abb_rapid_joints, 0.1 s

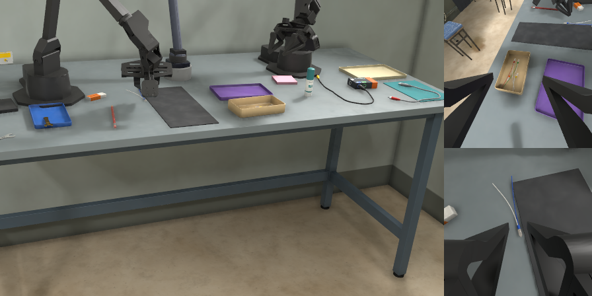R joints 42 12 120 32 72 42, 198 -205 827, -57 17 -80, 28 96 0, 24. L joints 30 -11 127 56 39 86, 339 188 948, 21 -72 -66, -98 -13 -17, 66. Camera 1806 -864 1416, -78 46 -41, 48 87 6
T_ROB_R: MoveAbsJ [42.1,11.5,120.1,32.5,72.4,41.7], vmax, fine, tool0;
T_ROB_R: g_MoveTo 24.2;
T_ROB_L: MoveAbsJ [29.9,-10.8,126.9,56.1,38.8,85.5], vmax, fine, tool0;
T_ROB_L: g_MoveTo 66.0;

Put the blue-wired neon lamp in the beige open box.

T_ROB_R: MoveAbsJ [42.2,14.1,120.8,33.1,70.0,39.7], vmax, fine, tool0;
T_ROB_R: g_MoveTo 18.7;
